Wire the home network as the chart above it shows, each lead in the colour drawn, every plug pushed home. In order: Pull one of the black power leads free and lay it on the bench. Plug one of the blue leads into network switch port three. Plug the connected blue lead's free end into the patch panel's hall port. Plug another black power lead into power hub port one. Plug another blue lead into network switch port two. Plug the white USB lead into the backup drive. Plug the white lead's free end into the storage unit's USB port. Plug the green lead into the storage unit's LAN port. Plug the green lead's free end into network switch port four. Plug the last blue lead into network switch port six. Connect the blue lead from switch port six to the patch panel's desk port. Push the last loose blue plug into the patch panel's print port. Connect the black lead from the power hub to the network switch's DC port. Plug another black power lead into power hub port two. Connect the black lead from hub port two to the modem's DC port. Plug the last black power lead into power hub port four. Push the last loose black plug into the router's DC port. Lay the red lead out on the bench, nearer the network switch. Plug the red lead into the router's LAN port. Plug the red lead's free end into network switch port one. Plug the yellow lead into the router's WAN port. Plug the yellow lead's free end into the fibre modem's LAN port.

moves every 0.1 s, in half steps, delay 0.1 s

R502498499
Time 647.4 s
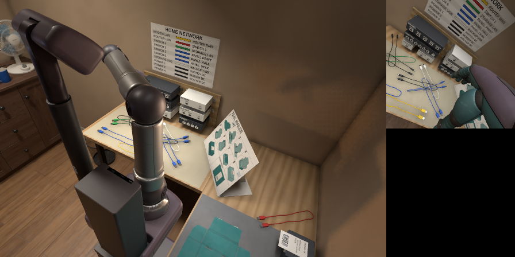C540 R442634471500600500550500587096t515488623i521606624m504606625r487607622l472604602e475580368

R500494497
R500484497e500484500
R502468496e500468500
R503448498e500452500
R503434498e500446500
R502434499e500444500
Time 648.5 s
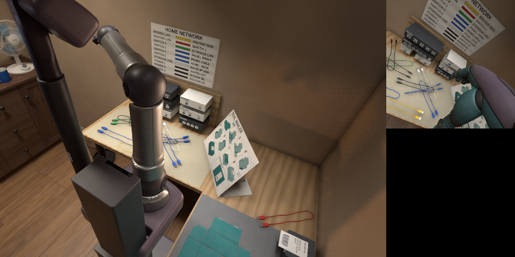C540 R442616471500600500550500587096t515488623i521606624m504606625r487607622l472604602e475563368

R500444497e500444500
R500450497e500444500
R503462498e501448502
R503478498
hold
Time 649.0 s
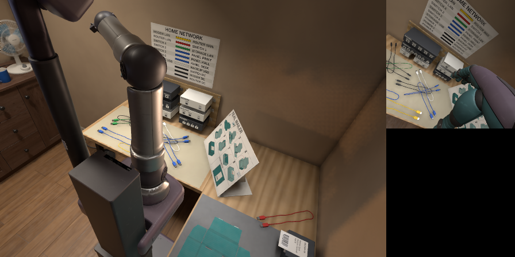C540 R442606471500600500550500587096t515488623i521606624m504606625r487607622l472604602e475552368

hold
hold
hold
Rm500498500
Ri498500500m500481499r500489501l500498501
Ri496500500m500456485r500458494l502476507
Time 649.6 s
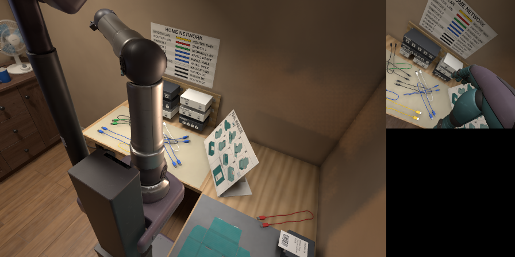C540 R442606471500600500550500587096t515488623i521606624m504604625r487606622l472604602e475552368

Ri495500500m502446462r502437467l506446496
Rm502460457r503451448l507440468
Ri498500500m502484470l505463455
Rl501490466
Rm500499494l500500486
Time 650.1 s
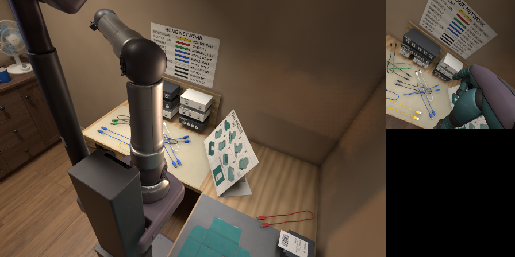C540 R442606471500600500550500587071t515488623i516605624m506544580r490540572l479538570e475552368

Rt500501500i500499500m500500496r500500495l500501494
R516508495t500512501i500489501m500500497
R540522489t500515501i500487501
R569540484501500502500t500513499i500485495
R592554478502500503500t500511493i500486487
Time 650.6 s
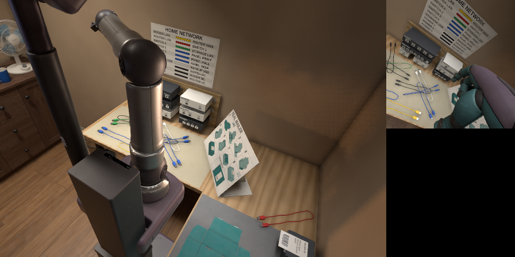C540 R445608470500600500550500587053t515501624i515593625m506544575r490540566l479539560e473552364

R608564476t500513484i500487483
R615570475504500505500t501510485i501490489
R617572474504500505500t501510489i501490495
R617572474505500506500t501511496i501491499
R617570474505500506500t501512499i501495500
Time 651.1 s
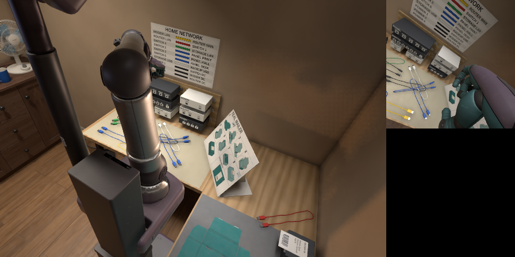C540 R467621466497600501550500587024t517518607i517572608m506544575r490540566l479539560e467553353

R617570474505500506500i501495500
R617570474504502505500t500498499i501497499m500500499l500500499
R617572474504502505500t500506496i502487494m500500497r500501498l500500498
R617572474504500505500t500499500i500498500m500499500r500501500l501500500
R617572474504500505500t500501501m500500501
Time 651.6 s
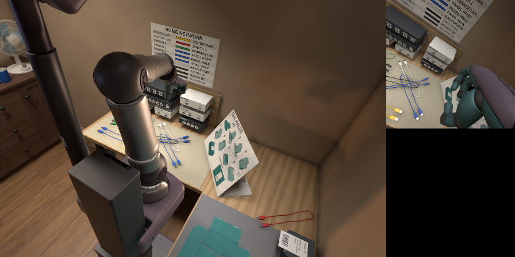C540 R490636461493600504550500587008t517529605i519560605m506544573r490540565l478539559e467553353

R617572474504500505500t500502500i500499501m500500501r499500500
R617572474504500505500t500501500i499502501m500500501r500499500
R615570475504500505500
R615570475
R607564477i500501500
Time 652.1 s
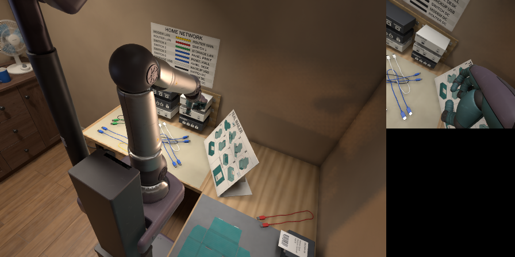C540 R513651457488599506550500587009t517529606i518564608m506543574r490540566l479539560e473552364

R594556480r500501500
R566540484502500499500
R538522490
hold
hold
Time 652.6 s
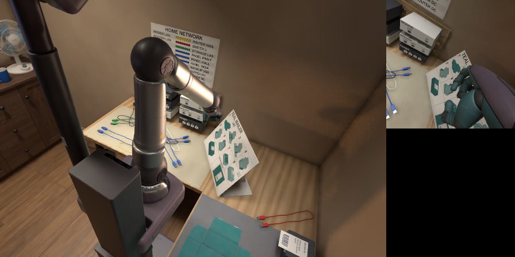C540 R528660454488599507550500587010t517529606i518565608m506543575r490540566l479539560e479552374

R499498498500500500500
hold
hold
hold
hold
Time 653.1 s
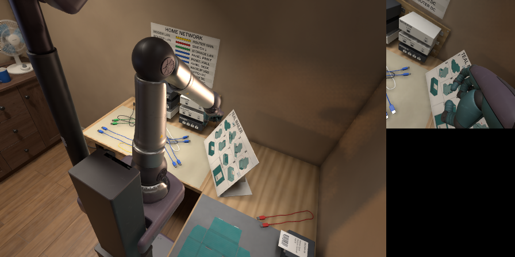C540 R528660454488599507550500587010t517529606i518565608m506543575r490540566l479539560e479552374

hold
R499498496
hold
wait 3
B501503500
B503510501
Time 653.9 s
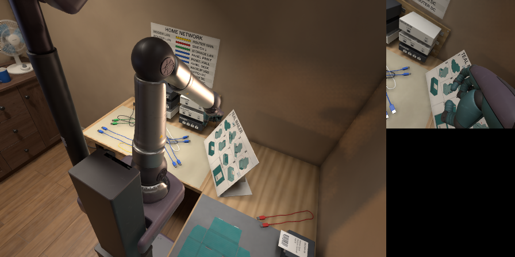C540 R528660454488599507550500587010t517529606i518565608m506543575r490540566l479539560e479552374

B505521502
B508532503
B511542504
B513550505
B515557505
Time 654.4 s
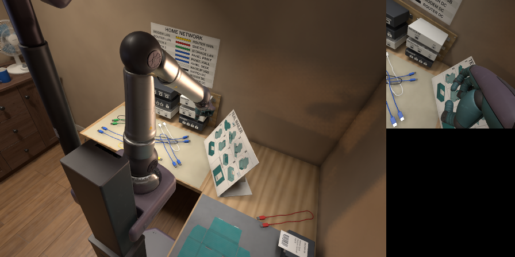C540 R514660466488599507549500587010t517529606i518565608m506543575r490540566l479539560e466552386

B516563506
B517567506
B517569507
B518569506
B517569506
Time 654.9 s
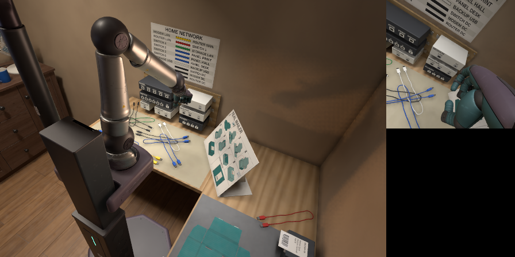C540 R486660492488599507547500588010t517529606i518565608m506543575r490540566l479539560e440552410

B517566506
B515562506
B514555506
B512548504
B511539504
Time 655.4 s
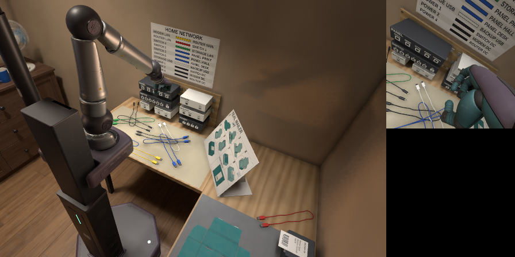C540 R459660516488599506545500589010t517529606i518565608m506543575r490540566l479539560e416552431

B508530503
B505519502
B502509500
hold
hold
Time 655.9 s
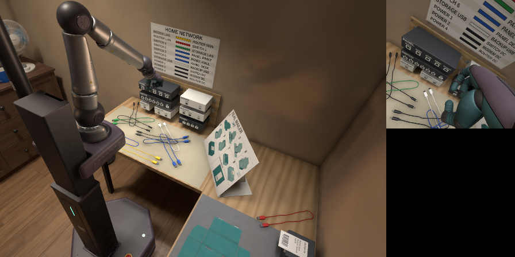C540 R454660521488599506545500589010t517529606i518565608m506543575r490540566l479539560e409552438

hold
hold
hold
hold
hold
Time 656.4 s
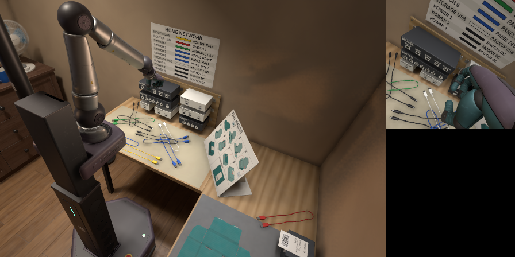C540 R454660521488599506545500589010t517529606i518565608m506543575r490540566l479539560e409552438

E500501
E500508
E501519
E501523
hold
hold
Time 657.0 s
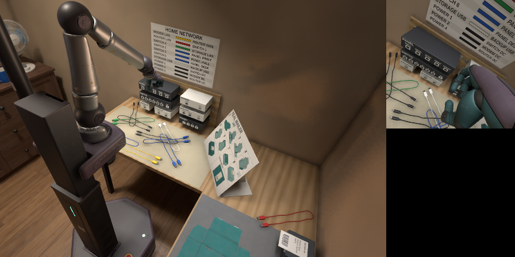C540 R454660521488599506545500589010t517529606i518565608m506543575r490540566l479539560e409552438

hold
hold
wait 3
R484490516
R467484537
R446496562500498500500
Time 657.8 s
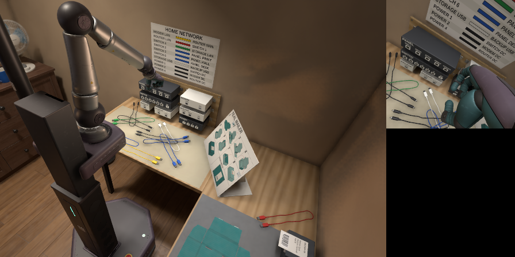C540 R452659523487599506545500589010t517529606i518565608m506543575r490540566l479539560e409552438

R436522573
R446566562500496500500
R464602540
R484612516
R496602501500500500500
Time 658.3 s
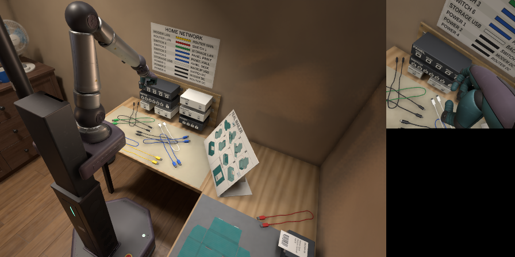C540 R443669534488599506543500590010t517529606i518565608m506543575r490540566l479539560e418555450

R501584494
R502584496500498500500
R499602498
R498622501503496501500
R498634501
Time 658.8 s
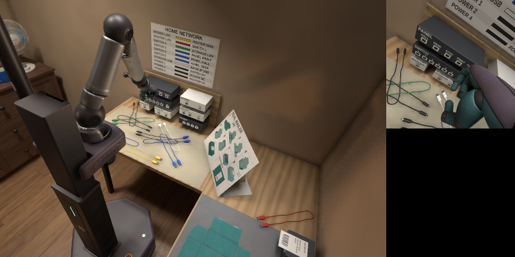C540 R443689533488599505542501591010t517529606i518565608m506543575r490540566l479539560e447568457

R497638499
R497640499503498501500
R496642498
R499644498500498500500
R498638497e567650536
